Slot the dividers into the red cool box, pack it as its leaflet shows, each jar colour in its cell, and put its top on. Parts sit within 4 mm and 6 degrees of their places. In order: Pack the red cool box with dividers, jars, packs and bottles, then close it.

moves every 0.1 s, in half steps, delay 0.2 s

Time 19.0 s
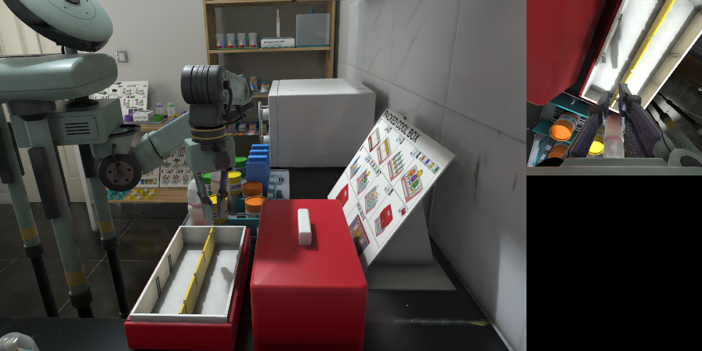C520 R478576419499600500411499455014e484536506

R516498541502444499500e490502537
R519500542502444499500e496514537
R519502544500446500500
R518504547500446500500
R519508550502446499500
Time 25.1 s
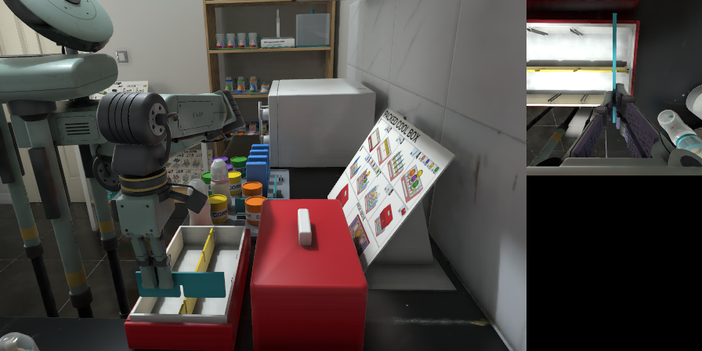C520 R461580371500600500494500400003e478536458

hold
R502502499
R502506499
R502516499
R501526502
R500532500
R500536500498500501500
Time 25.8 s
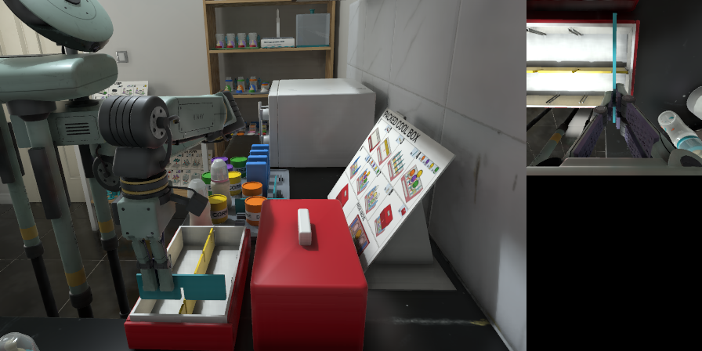C520 R461582371500600500494500400003e478537458

R500534500
R500532500
R500526500
R500522500
R500516500
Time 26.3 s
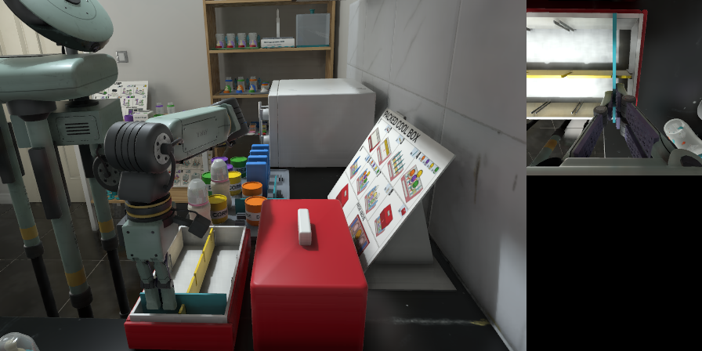C520 R461591371500600500494499400003e481541459

R500510500
hold
R500504500
hold
hold
R500500500
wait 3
R500500500500500500510
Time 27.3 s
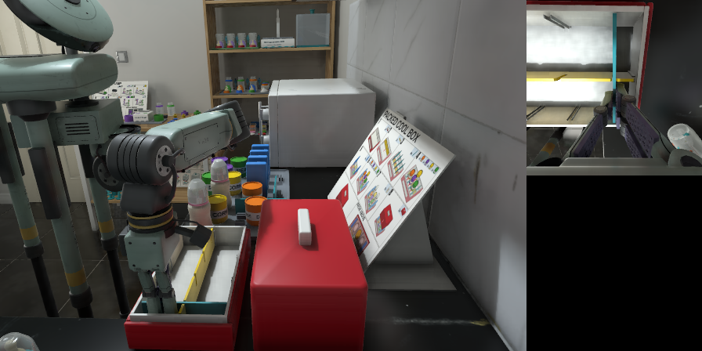C520 R461594371500600499494499400003e481542459

R500500500500500500508
hold
hold
R500494500
R500476500
R501458504
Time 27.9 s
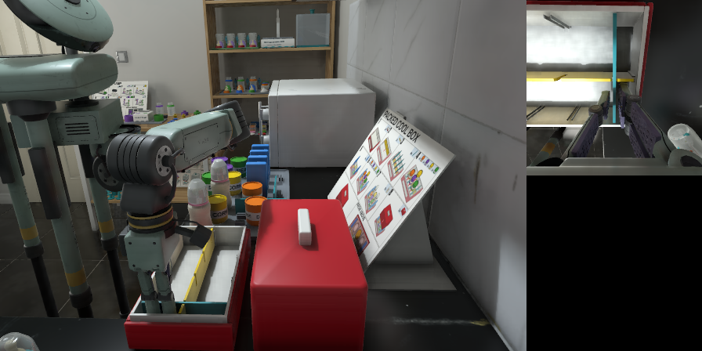C520 R461594371500600499494499400014e481542459

R504444511
R512442528500496500500e501484521
R521446554500490500500e516500541
R534456579502480499500e522498571
R541468602502470499500e520488597
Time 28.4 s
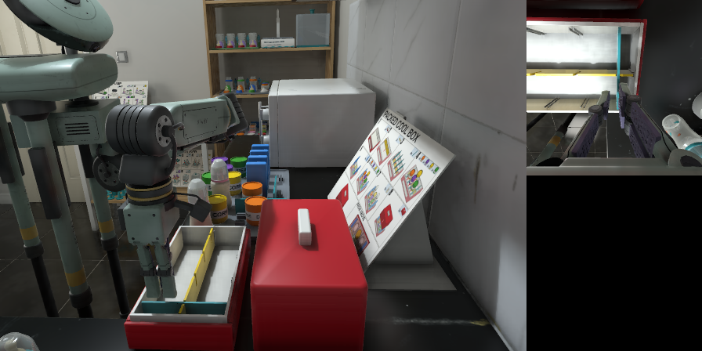C520 R462583374500600499495499400014e480538462

R546478615503462501500
R548486617501458502500
R549492619503452501500
R548494621503448501500
R548496623503444501500e480496621
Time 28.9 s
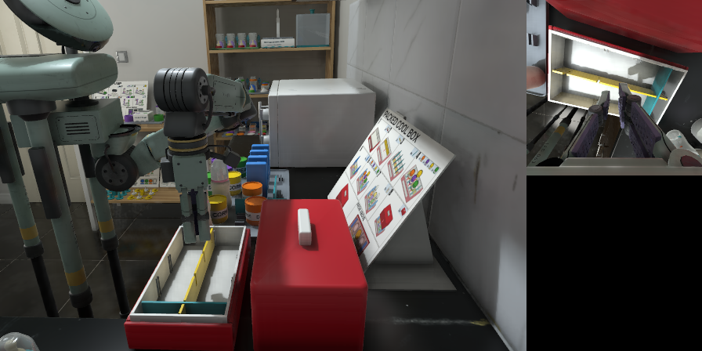C520 R473575401500600499524499403014e485535489

R550496620503444501500e474500615
R550496620503442501503e464500612
R547494619502442499500e458500605
R547496619502444499500
R550496620503446501500
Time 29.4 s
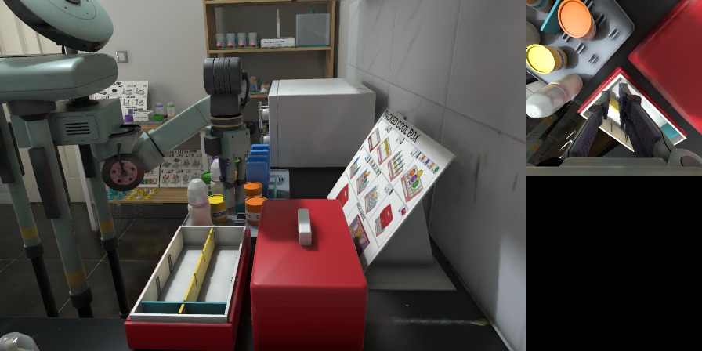C520 R486573433500600499568499427014e478534521

R550498622503446501500
R549500619502452499500e445510574
R547504619502456499500e447516569
R545514613500462500500e454520558
R541526600500470500500
